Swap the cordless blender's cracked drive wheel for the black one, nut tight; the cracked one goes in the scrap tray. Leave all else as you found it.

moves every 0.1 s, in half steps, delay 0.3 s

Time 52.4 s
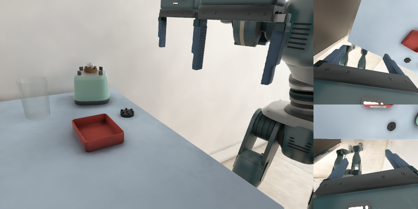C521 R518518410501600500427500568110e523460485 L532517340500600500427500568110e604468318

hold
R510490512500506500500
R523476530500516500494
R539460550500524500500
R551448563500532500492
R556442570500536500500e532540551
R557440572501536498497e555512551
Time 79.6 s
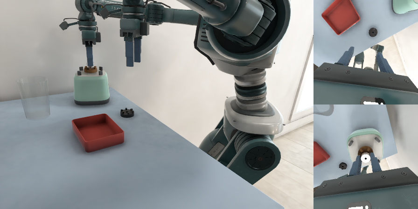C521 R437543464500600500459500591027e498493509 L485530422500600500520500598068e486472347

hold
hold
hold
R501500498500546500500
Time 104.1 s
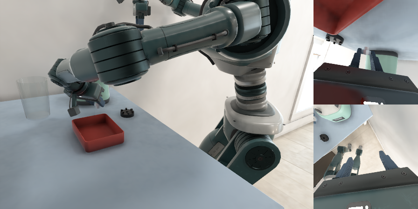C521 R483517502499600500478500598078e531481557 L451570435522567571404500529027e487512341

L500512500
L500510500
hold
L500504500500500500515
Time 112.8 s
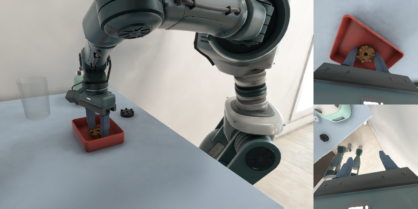C521 R483517502499600500478500598078e531481557 L461578393500600500421500561054e492492332

hold
L500474500
L501448503
L508440520
L517448541500500500505e488472519
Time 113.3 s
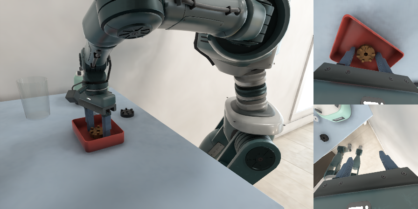C521 R483517502499600500478500598078e531481557 L461577393500600500421500561062e492492332

L528468567
L535488584498500499503
L538498592
L540498593501500498503
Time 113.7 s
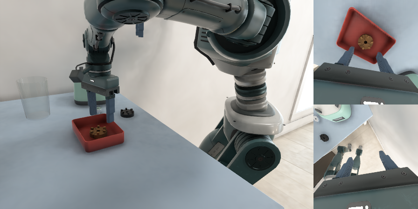C521 R483517502499600500478500598078e531481557 L464565399499600500421499561067e492487332

L540498593e462492582
L536500586
L528510568
L521518547
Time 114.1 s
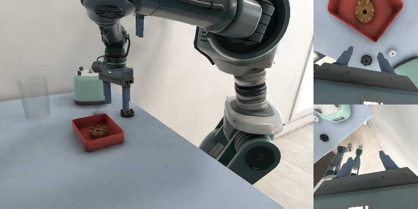C521 R483517502499600500478500598078e531481557 L472564419500600500421500561073e483486347

L510514523
hold
hold
hold
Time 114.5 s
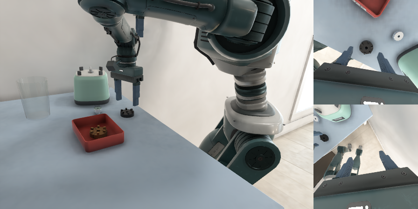C521 R483517502499600500478500598078e531481557 L478567432500600500421500561073e477486362

L499518497
L497536496499500502497
L497540496
L498536499500500500495
